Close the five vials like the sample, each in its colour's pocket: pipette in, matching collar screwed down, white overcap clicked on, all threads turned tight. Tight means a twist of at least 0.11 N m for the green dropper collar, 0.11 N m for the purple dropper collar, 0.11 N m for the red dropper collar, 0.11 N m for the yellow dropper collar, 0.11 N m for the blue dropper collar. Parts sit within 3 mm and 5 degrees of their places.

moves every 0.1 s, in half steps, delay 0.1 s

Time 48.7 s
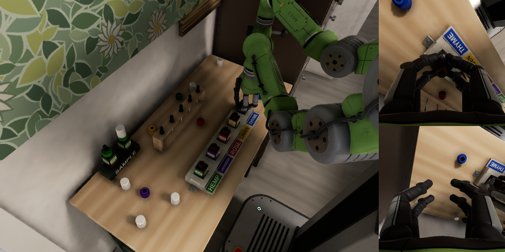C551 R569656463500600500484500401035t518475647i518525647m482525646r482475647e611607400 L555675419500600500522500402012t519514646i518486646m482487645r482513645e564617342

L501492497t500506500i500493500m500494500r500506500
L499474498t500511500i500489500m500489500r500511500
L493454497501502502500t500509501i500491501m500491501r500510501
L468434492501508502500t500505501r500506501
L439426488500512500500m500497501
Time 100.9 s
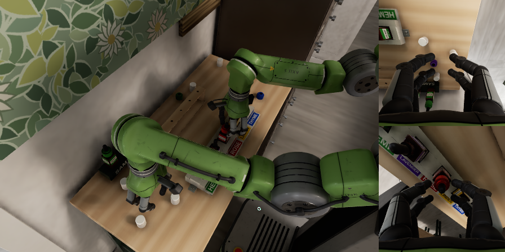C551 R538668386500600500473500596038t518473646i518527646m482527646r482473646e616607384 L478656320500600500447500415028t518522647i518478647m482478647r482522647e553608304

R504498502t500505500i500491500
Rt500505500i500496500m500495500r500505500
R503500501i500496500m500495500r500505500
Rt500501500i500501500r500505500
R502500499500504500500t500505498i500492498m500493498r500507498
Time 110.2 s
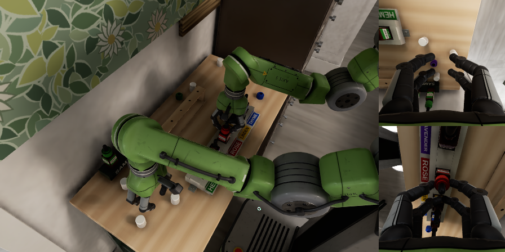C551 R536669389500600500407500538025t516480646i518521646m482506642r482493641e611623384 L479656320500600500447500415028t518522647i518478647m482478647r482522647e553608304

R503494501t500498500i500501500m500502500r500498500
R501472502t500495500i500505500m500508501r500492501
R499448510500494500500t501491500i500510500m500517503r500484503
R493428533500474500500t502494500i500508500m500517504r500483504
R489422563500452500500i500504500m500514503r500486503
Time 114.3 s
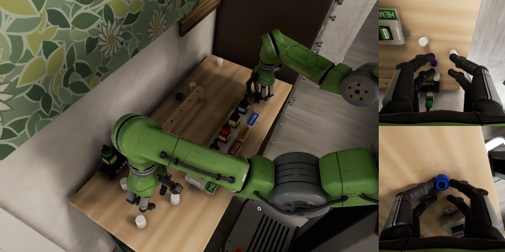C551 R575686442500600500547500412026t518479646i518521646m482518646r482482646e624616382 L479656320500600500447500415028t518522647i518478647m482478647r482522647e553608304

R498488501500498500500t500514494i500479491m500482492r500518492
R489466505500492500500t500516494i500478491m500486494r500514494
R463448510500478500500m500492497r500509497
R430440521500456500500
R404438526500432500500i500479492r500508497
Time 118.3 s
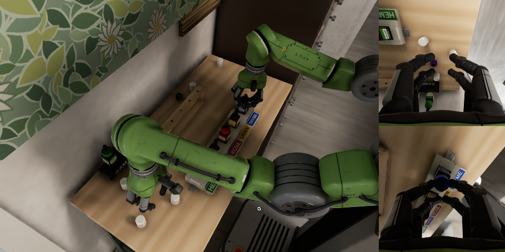C551 R554667414500600500598500482023t518480646i518519646m482507642r482492643e625611382 L479656320500600500447500415028t518522647i518478647m482478647r482522647e553609304

R487502509498618501500t501507498i500489497m500501501
R489502512500618500500t500507498
R491502516500618500500i500488496
R495502518500618500500
R501502519500618500500
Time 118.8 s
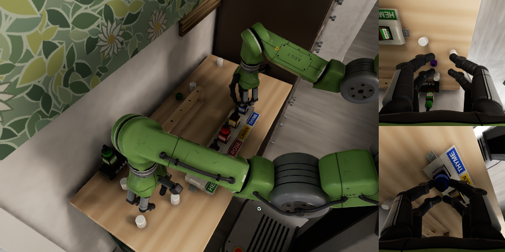C551 R551667417500600500531500405023t518480646i518520646m482508643r482491643e621615384 L479656320500600500447500415028t518522647i518478647m482478647r482522647e553609304

R503502519500618500500
R507502517500618500500i500489497
R511502517500618500500
R514502514500618500500
R518502509500618500500e509504496
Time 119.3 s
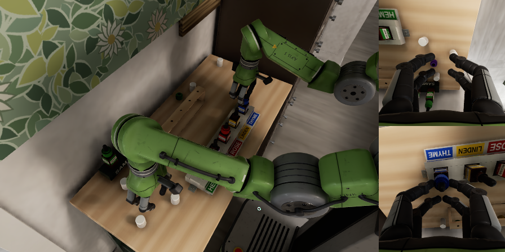C551 R552668422500600500432500427023t518480646i518519646m482508643r482491643e619618385 L479656320500600500447500415028t518522647i518478647m482478647r482522647e553609304

R519502507501618502500
R521502503500618500500
R522502500500618500500
R519502497500618500500t500507498i500490497m500501500r500499501
R519502492500618500500
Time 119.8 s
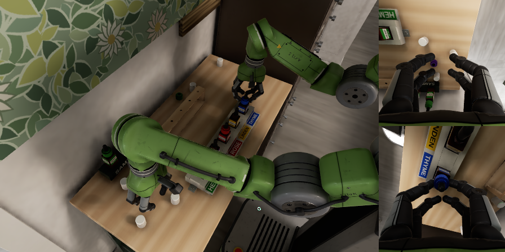C551 R556668423500600500403500525023t518480646i518519646m482508643r482491643e621620384 L479656320500600500447500415028t518522647i518478647m482478647r482522647e553608304

R517502489502618499500
R514502486502610499500
R508502490500570500500
R504502495500528500500
hold
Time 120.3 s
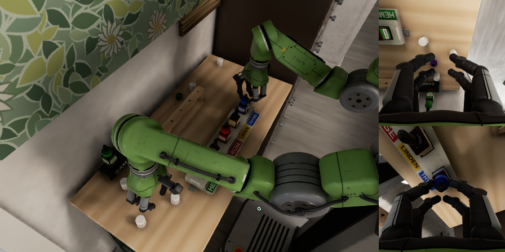C551 R559668421500600500454500589023t518480646i518519646m482509643r482490644e624623383 L479656320500600500447500415028t518522647i518478647m482478647r482522647e553608304

hold
R502500499t500505499i500492498
Rt500502500i500497500
Rt500499500i500501500
Rt500499500i500501500m500502500r500498500
Rt500498499i500502499m500503500r500497500
R503502501500496500500t500498500i500502500m500504500r500496500
R499500503500476500500t500494500i500506500m500509501r500491501
R499500506498450501500m500513502r500488502
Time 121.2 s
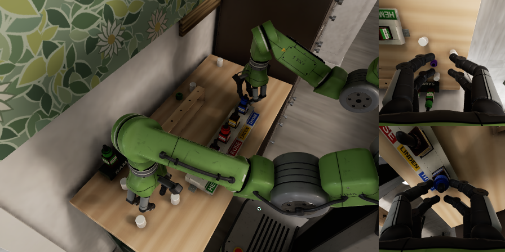C551 R559668421500600501454500589028t518477646i518521646m482511643r482488644e624623382 L478656320500600500447500415028t518522647i518478647m482478647r482522647e553608304

R494498509498420501500t500497500m500512502r500489502
R489500509500398500500m500509502r500492502
R486498507500386500500r500495501
R484498506500384500500m500503501
R484500501500384500500
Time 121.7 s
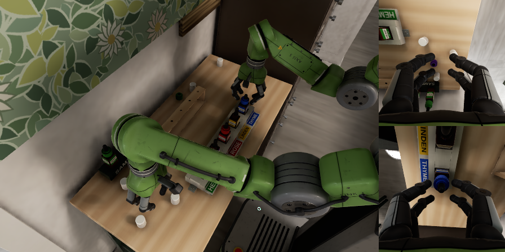C551 R557668423500600500406500533038t518473647i518527646m482525646r482475646e621621384 L479656320500600500447500415028t518522647i518478647m482478647r482522647e553608304

R485500496498384501500
R486498493498384501500
R487498492501384502500
R489498488501386502500
R492500484500386500500
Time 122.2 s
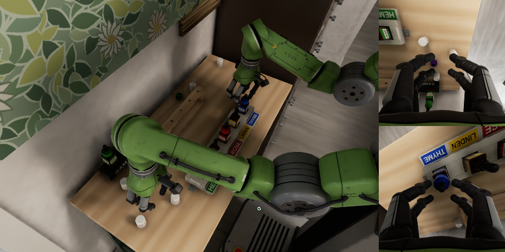C551 R552668422500600500426500433038t518473647i518527646m482527646r482474646e619619385 L479656320500600500447500415028t518522647i518478647m482478647r482522647e553608304

R496500483500384500500e503482498 Le500502500
R499500481498384501500
R503498483498384501500
R508500483500384500500
R511498483501386502500
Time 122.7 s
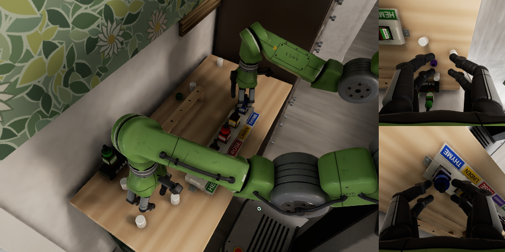C551 R551668418500600500523500403038t518473647i518527646m482527646r482474646e620615385 L479656320500600500447500415028t518522647i518478647m482478647r482522647e553609304

R514498486500386500500
R517498489500384500500
R518500491500384500500
R518500495498384501500
R519500499498384501500
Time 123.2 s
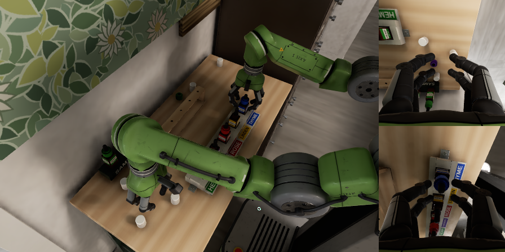C551 R554668414500600500596500473038t518473647i518527646m482527646r482474646e624612383 L479656320500600500447500415028t518522647i518478647m482478647r482522647e553609304

R519500504500384500500
R519500507500384500500
R517498511500384500500
R513498513500388500500
R509498513501404502500
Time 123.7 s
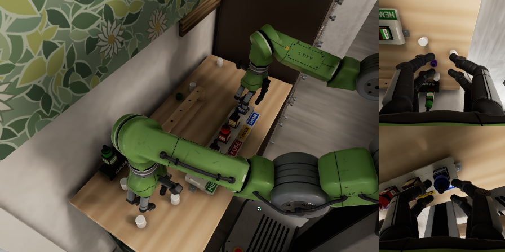C551 R559668416500600500570500571038t518473647i518527646m482527646r482474646e627608381 L479656320500600500447500415028t518522647i518478647m482478647r482522647e553609304

R507500510500426500500
R505500504500458500500
hold
hold
hold
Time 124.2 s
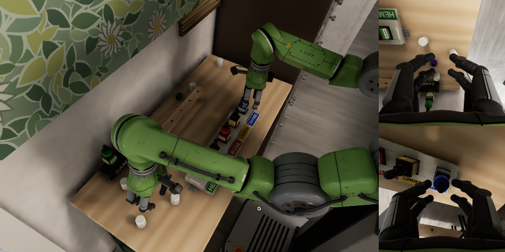C551 R560668418500600500522500598038t518473647i518527646m482527646r482474646e627606381 L478656320500600500447500415028t518522647i518478647m482478647r482522647e553609304

R502498499t500503500i500498500m500497500r500502500
R502496499t500505500i500492500m500495500r500504500
Ri500491500
R502500499t500505500i500496500m500495500r500504500
Rt500505500i500496500m500495500r500504500
R503500498500504500500t501500500i500501500r500504500
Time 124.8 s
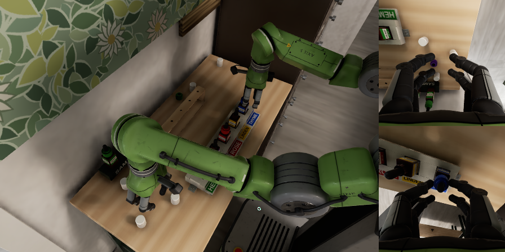C551 R560668418500600500522500597027t518478647i518521646m482522646r482477646e627606381 L478656320500600500447500415028t518522647i518478647m482478647r482522647e553609304

R501500494500524500500m500497500r500504500
R499502491500550500500t500506498i500491497m500493497r500507498
R495500489500578500500t500513496i500482494m500485494r500514495
R494500487500598500500t500517493i500476490m500480490r500520491e498504501 Le500502500
R491500487500608500500t500516494i500477491m500484493r500515493
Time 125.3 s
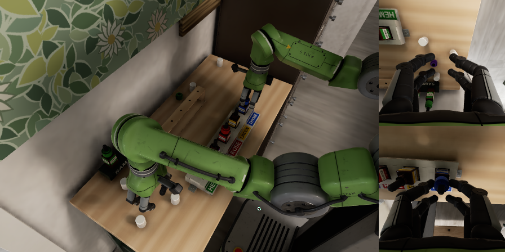C551 R559668416500600500554500584024t518480646i518520646m482513644r482486645e627607381 L479656320500600500447500415028t518522647i518478647m482478647r482522647e553609304

R488500489500612500500t500516494i500477491m500491497r500509496
R486500493500612500500t500515495i500478492m500494498r500506498
R484500498500612500500t500514496i500480493m500495499
R486500500500612500500t500513496i500481494m500496499r500504499
R485500503500612500500t500511496i500483494m500498499r500502499
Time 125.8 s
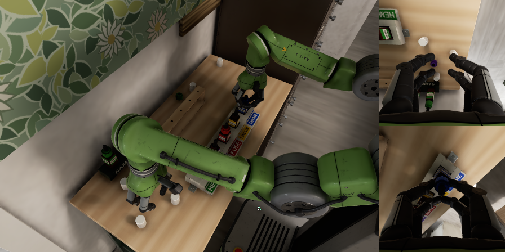C551 R555668414500600500600500498022t519481646i518519646m482505641r482493642e625610382 L479656320500600500447500415028t518522647i518478647m482478647r482522647e552609304

R487500506500612500500t500509497i500486496m500501501r500499501
R489500509500610500500t500507498i500489497m500504502r500497501
R492500513500612500500t500505498i500491498m500506502r500495502
R493500514500612500500t500504499i500493498m500506502r500494502
R497500517500612500500t500504499i500494498m500506502r500494502
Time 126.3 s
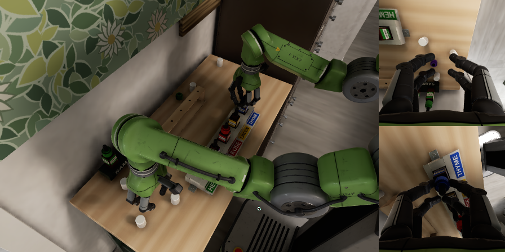C551 R552668416500600500550500414023t519481647i518520647m482508643r482490643e621614384 L479656320500600500447500415028t518522647i518478647m482478647r482522647e553609304

R499500517500612500500i500493498m500503501r500497501
R504502517500612500500t500506498i500491497m500499500r500501500
R507502514500610500500t500507498i500489497m500497499r500503499
R511500512500610500500m500496499r500504499
R513500513502612499500
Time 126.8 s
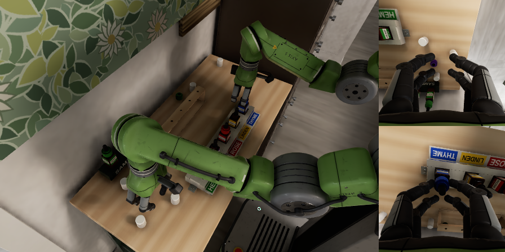C551 R552668421500600500452500412023t519481647i518520647m482512645r482487645e619617385 L479656320500600500447500415028t518522647i518478647m482478647r482522647e553609304

R515500512502612499500i500490497m500499500r500501500
R516500506500612500500t500506498i500491497m500501500r500499500
R518500502500612500500t500505498i500493498m500503501r500497501
R519500499500610500500i500494498m500504501r500496501
R519500497500612500500t500504499
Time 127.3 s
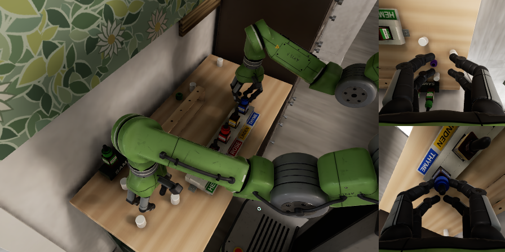C551 R555668423500600500400500496024t519480647i518520647m482510644r482488644e620620385 L478656320500600500447500415028t518522647i518478647m482478647r482522647e553609304

R517500493500612500500t500506498i500492498m500501500r500499500
R515500490500612500500t500508498i500489497m500496499r500504499
R514500488502604499500t500509497i500487496m500495498r500505498
R509500492500564500500t500510497m500494498r500506498
R504500495500524500500t500508497i500488496m500498499r500502499
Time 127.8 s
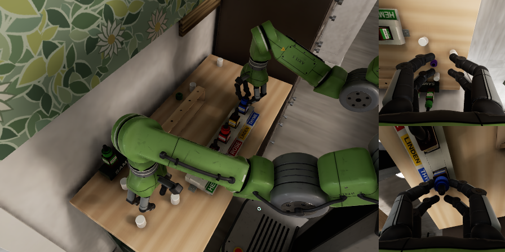C551 R559669421500600500444500583023t519481647i518520647m482510644r482488644e624622382 L479656320500600500447500415028t518522647i518478647m482478647r482522647e553609304

Rt500506498i500491497m500502501r500498501
Rt500504499i500493498m500505502r500495502
R503500501t500503499i500495498m500504501r500496501
Rt500501500i500498500m500499500r500501500
R503498501t500500499i500501500m500497499r500503499
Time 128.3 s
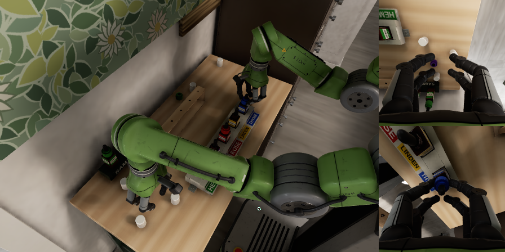C551 R559669421500600500453500588024t519480647i518520647m482511645r482487645e624622382 L478656320500600500447500415028t518522647i518478647m482478647r482522647e553609304

Rt500499500i500501500m500498499r500502499
R502500499t500498500i500502500m500501499r500499499
Rt500498500i500502500m500502500r500498500
R502500499500496500500t500495500i500505500m500508501r500492501
R499500503500476500500t500494500i500506500m500513502r500488502
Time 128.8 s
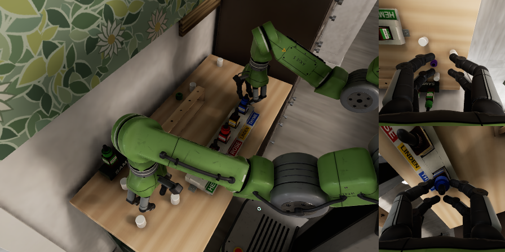C551 R559669421500600500452500588028t519478647i518523647m482510643r482488644e624622382 L479656320500600500447500415028t518522647i518478647m482478647r482522647e553609304

R497500507500450500500i500504499m500514502r500488502
R494500509500420500500t500498500r500491502
R489500509498398501500m500506501r500495501
R486498507498386501500r500497501
R484498506501384502500m500502501
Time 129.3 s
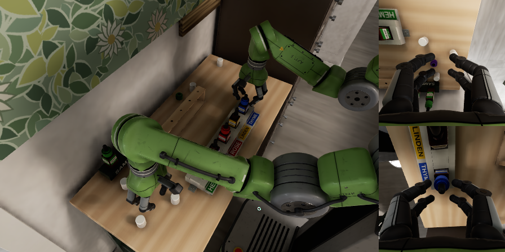C551 R558669422500600500413500550039t519473647i518527646m482525646r482475646e622621383 L479656320500600500447500415028t518522647i518478647m482478647r482522647e553609304

R484498501501384502500
R485498496500386500500i500499500r500499500
R486500493500386500500
R486500490500384500500
R488498486500384500500
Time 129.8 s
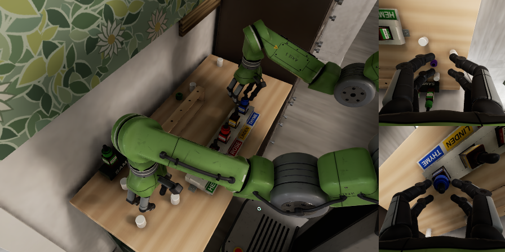C551 R553669422500600500414500449039t519473647i518527646m482527647r482473647e619619385 L479656320500600500447500415028t518522647i518478647m482478647r482522647e553609304

R493498486500388500500
R497500485498404501500
R499500488498428501500
R501498494501460502500
R502498499501486502500
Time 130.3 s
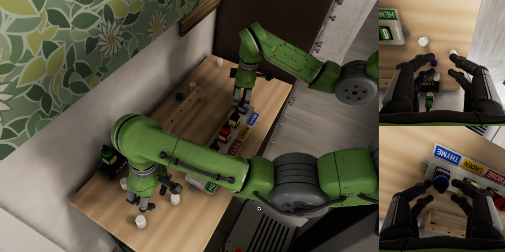C551 R551669419500600500489500401038t519473647i518527646m482527647r482473647e619617385 L479656320500600500447500415028t518522647i518478647m482478647r482522647e553609304

R502498499
hold
Rt500504500i500498501m500497500r500503500
Rt500509500i500493501m500492500r500508500
R503498501t500513500i500489500m500488500r500512500
Rt500503499i500496499m500496499r500504499
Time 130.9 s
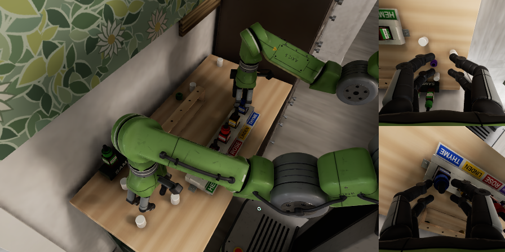C551 R551669419500600500495500400033t519476647i518525647m482524647r482475647e619617385 L478656320500600500447500415028t518522647i518478647m482478647r482522647e553609304

Rt500510495i500484493m500485494r500515494
Rt500520489i500470485m500474486r500526486
R503500501500504500500t500527486i500463479m500467481r500533481
R502500503500524500500t500526487i500464481m500477487r500523487
R503500508500548500500t500527487i500462480m500479488r500521488
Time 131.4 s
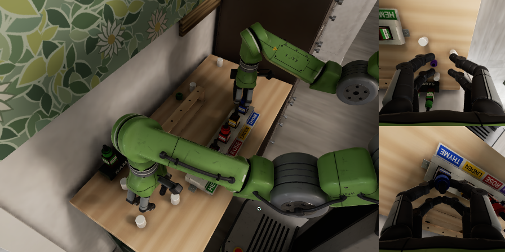C551 R551669419500600500494500400022t519482645i518520645m482505640r482495640e619617385 L479656320500600500447500415028t518522647i518478647m482478647r482522647e553609304

R505498511500576500500
R508498512500596500500
R511500512500602500500
R514498510500604500500
R517498508500604500500
